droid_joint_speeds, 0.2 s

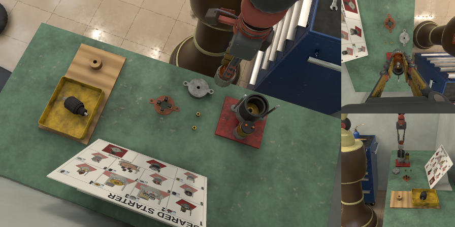R joints -2 7 29 100 -1 43 -82, 547 16 1162, 0 -1 -100, -100 9 0, 27. Torso joints 405. Base. Camera 871 -75 1741, -27 -5 -96, -23 97 1

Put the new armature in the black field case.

[-0.45, 0.11, -0.03, -0.14, -0.01, 0.06, 0.46, 1.00, 0.000, 0.000, 0.000, 0.00]
